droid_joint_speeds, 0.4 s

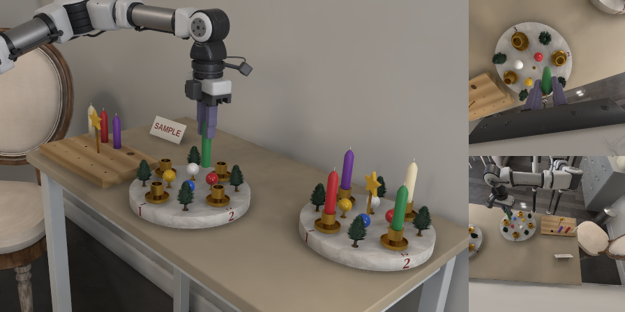R joints -6 107 88 95 73 90 -71, 623 -358 186, 0 -1 -100, -32 -95 1, 20. Torso joints 611. Base. Camera -251 -1058 575, 76 54 -37, 59 -80 5

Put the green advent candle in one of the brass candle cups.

[0.24, -0.07, 0.11, -0.15, 0.07, -0.06, -0.02, 1.00, 0.000, 0.000, 0.000, 0.000]
